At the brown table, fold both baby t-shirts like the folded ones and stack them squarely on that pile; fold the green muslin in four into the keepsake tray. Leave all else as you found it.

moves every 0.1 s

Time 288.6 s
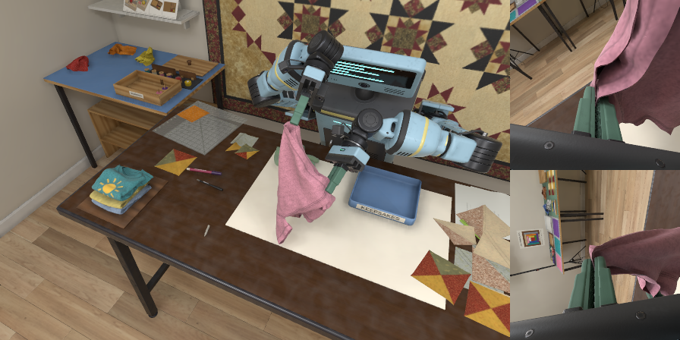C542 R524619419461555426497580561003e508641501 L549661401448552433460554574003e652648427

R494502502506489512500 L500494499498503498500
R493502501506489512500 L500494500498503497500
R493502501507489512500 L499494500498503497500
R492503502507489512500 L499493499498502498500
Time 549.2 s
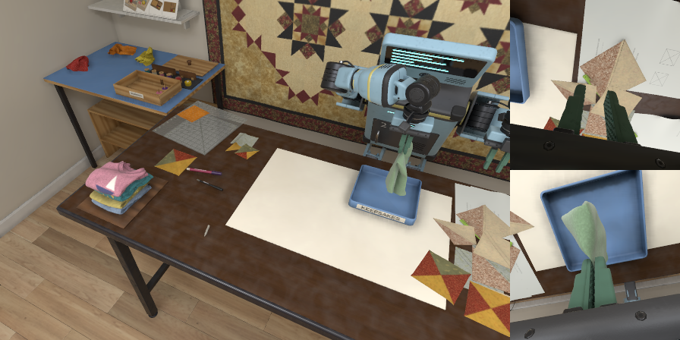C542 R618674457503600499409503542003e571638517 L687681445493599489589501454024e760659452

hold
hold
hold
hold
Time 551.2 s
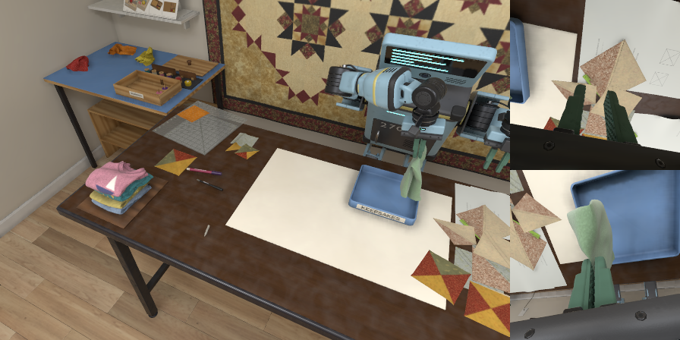C542 R630674452516598493411517542003e574640513 L687681445493599489589501454024e760659452

R521503489496500492500
R522504489496500493500
R519505491496500493500
R515506492496500493500
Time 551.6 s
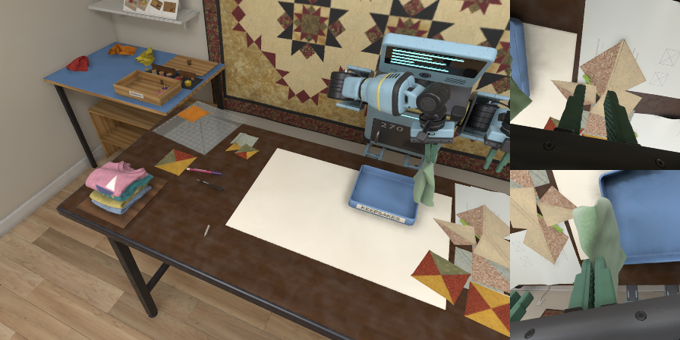C542 R639676448527596488414530541003e576643511 L687681445493599489589501454024e760659452

R509509495497500495500
R504512498498500497500
R502514499499500497500
R501514499
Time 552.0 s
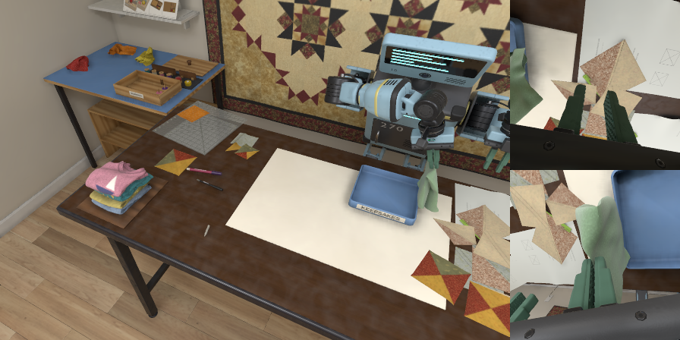C542 R642681446533593485416536540003e573647510 L687681445493599489589501454024e760659452

R500509499
hold
hold
hold
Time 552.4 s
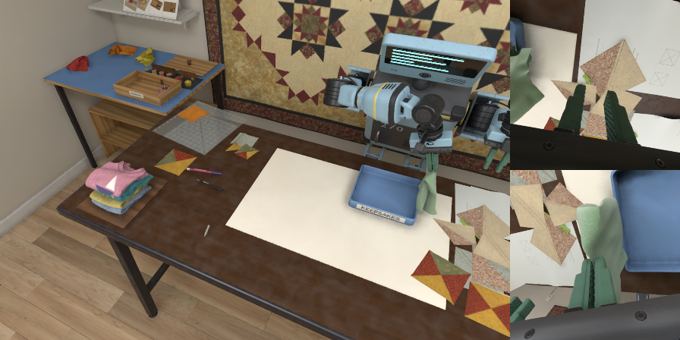C542 R642683446533593485416537540003e573648509 L687681445493599489589501454024e760659452

hold
hold
hold
hold
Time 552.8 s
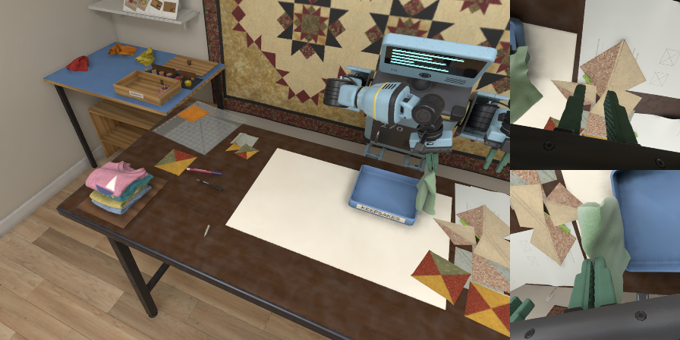C542 R642683446533593485416537540003e573648509 L687681445493599489589501454024e760659452

hold
hold
hold
hold
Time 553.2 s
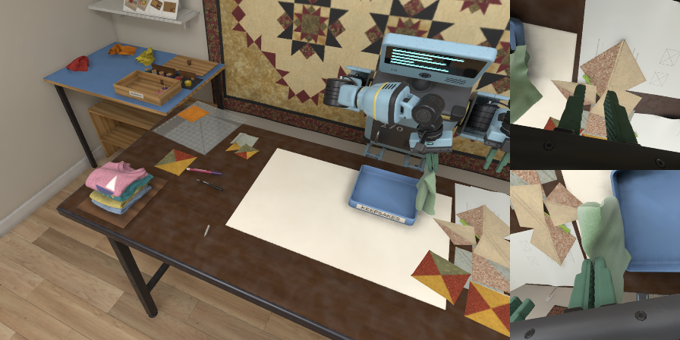C542 R642683446533593485416537540003e573648509 L687681445493599489589501454024e760659452

hold
hold
hold
hold
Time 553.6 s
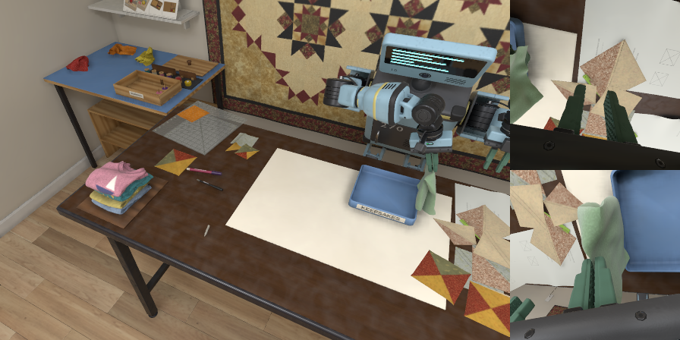C542 R642683446533593485416537540003e573648509 L687681445493599489589501454024e760659452

hold
hold
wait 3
R504500498499500498500
R507501496498500496500
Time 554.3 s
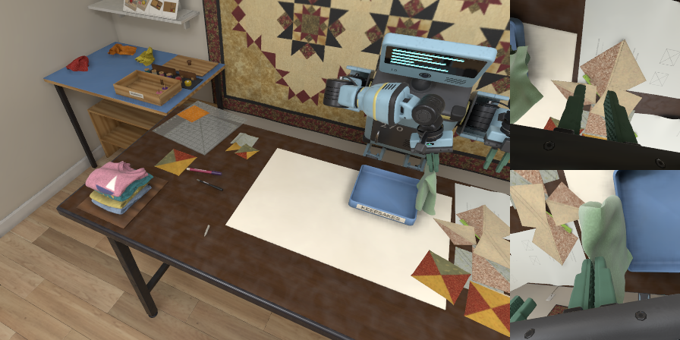C542 R643683445535592484416539539003e573649509 L687681445493599489589501454024e760659452

R509502496498500496500
R508502496498500496500
R506502497498500497500
R504504498499500497500
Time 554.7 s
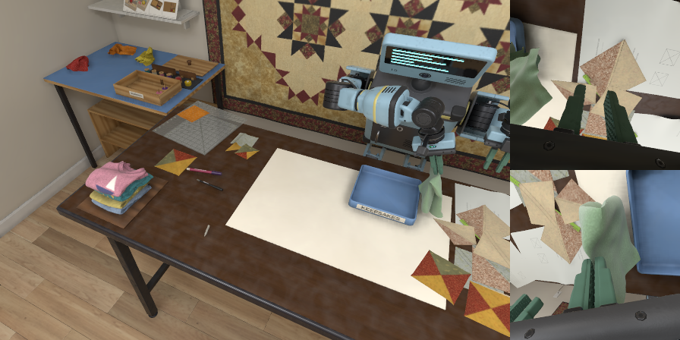C542 R646684444540590481419544538003e573650508 L687681445493599489589501454024e760659452

R502508499499500497500
R500511500
R499512500499501499500
R498512501
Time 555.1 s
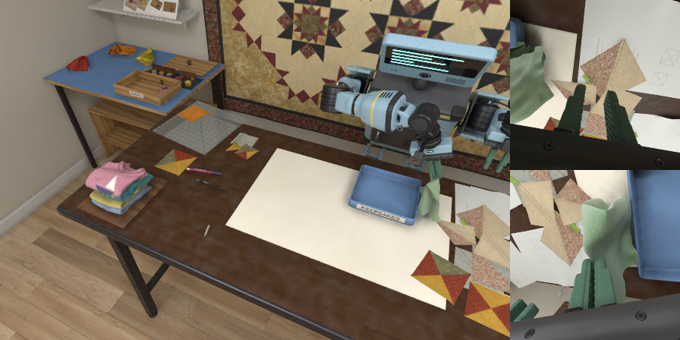C542 R647689444542589480420546538003e570653508 L687681445493599489589501454024e760659452

R495511503
R492509504
R488507505
R485506507
